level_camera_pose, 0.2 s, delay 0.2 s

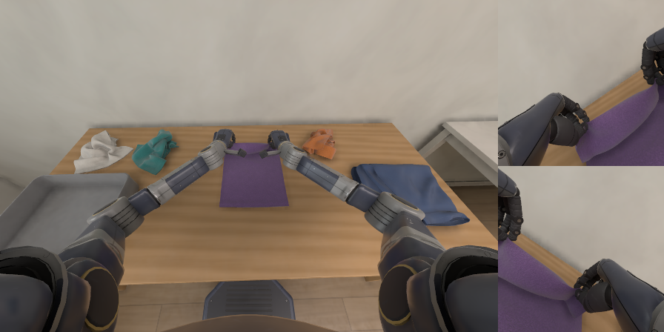R 106 564 576, -15 87 48, -7 -49 87, 0, tips 16 47 122, 22 58 126, 4 55 125, -13 50 122, -28 52 109. L -83 548 567, 13 86 49, -5 49 -87, 0, tips 18 -47 122, 26 -57 126, 3 -53 125, -13 -49 122, -27 -50 109. Base. Head 0 52. Camera 1427, 0 79 62, 100 0 0
R527641394485587548493451587000t500500500i500500500m500500500r500500500l500500500 L479637392513586549495549413000t500500500i500500500m500500500r500500500l500500500 B500500500 E500500

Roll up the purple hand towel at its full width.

R527643389485584552494447584000t504527484i497476490m501491495r500499500 L479640386513584552496553415000t501473484i493522490m501510495 E501500
